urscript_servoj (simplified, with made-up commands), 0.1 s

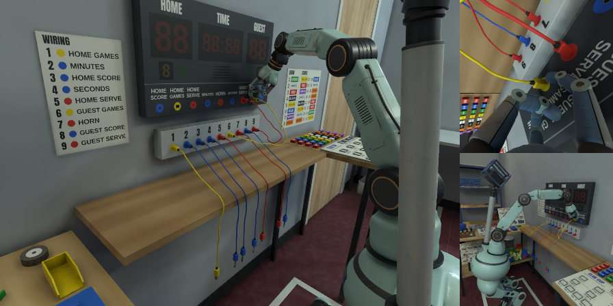R joints 29 20 57 20 68 -30, 593 -242 1138, 48 0 -88, 88 -2 48, 39, tips 0 28 101, 24 13 147, -23 13 146. Torso joints 154. Base. Camera -92 719 1262, 62 -72 -32, -74 -67 5
servoj([0.5110, 0.3514, 0.9960, 0.3422, 1.1829, -0.5235])
rq_move(186)
set_thumb([0.000, 0.028, 0.101])
set_index([0.024, 0.013, 0.147])
set_middle([-0.023, 0.013, 0.146])
set_torso([0.154])
set_base([0.000, 0.000, 0.0000])

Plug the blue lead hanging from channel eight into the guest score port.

servoj([0.5501, 0.3033, 1.0444, 0.3774, 1.2341, -0.5006])
set_thumb([0.000, 0.028, 0.102])
set_index([0.023, 0.012, 0.147])
set_middle([-0.024, 0.013, 0.147])
set_base([0.000, 0.000, 0.0001])
